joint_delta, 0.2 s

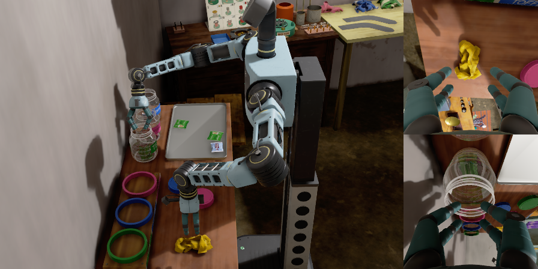R joints 64 31 -67 64 -89 76 24, 578 -135 171, -1 45 -89, -100 -2 0, 33, tips 19 -24 131, 19 25 131, -19 24 131, -19 -24 131. L joints 56 91 -86 121 -106 65 -52, 334 383 115, 0 0 -100, 6 -100 0, 66, tips 19 41 131, 19 -41 131, -19 -41 131, -19 41 131. Torso joints 877. Base. Camera 204 1459 1272, 6 -81 -59, -100 -3 -6

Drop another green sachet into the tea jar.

R510548502568498523540499t500500500i500500500m500501500r500500500 L500501500501500500501501t500500500i500500500m500499500r500500500 B500500500
